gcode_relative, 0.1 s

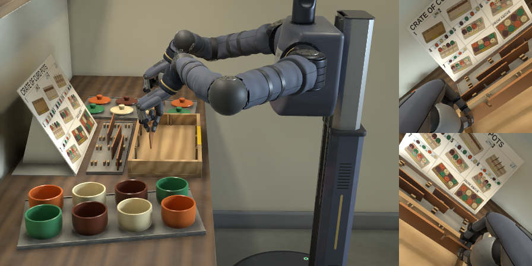R 513 -126 133, -4 -1 -100, 100 2 -4, 0, tips 15 40 124, 23 54 125, 7 54 125, -10 40 57, -21 40 52. L 508 161 131, -4 0 -100, -100 -2 4, 0, tips 15 -41 124, 16 -55 125, 6 -44 66, -9 -41 58, -21 -40 53. Base. Camera 374 1789 762, -1 -93 -37, -100 0 2

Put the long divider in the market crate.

T1 G91 G1 X-12.2 Y0.7 Z-4.4 A0.1 B-0.9 C0.0 S0.0
T2 G91 G1 X-11.8 Y0.7 Z-4.9 A0.0 B-0.8 C0.1 S0.0
T2 M100 (middle) 0.1 -0.1 -2.1
T2 M100 (little) -0.2 -0.7 -0.9
